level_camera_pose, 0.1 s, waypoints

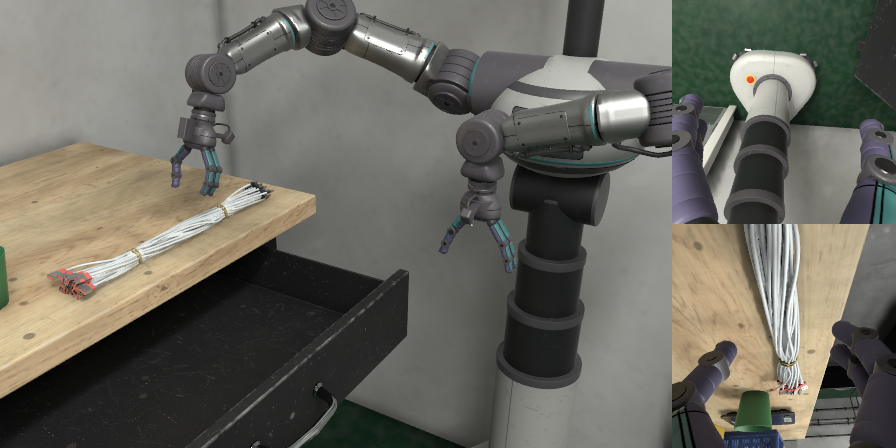R -228 369 991, -20 93 -32, 85 0 -53, 54, tips 0 -33 96, 8 32 97, -8 32 97. L 190 429 855, 0 100 0, -84 0 55, 83, tips 0 50 96, 8 -49 97, -8 -49 97. Camera 1352, -1 40 91, 100 1 0
R443592498480593468585500447054t500500500i500500500m500500500 L547607464500600500416500555083t500500500i500500500m500500500

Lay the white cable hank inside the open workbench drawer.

R441599495480593468585500447055
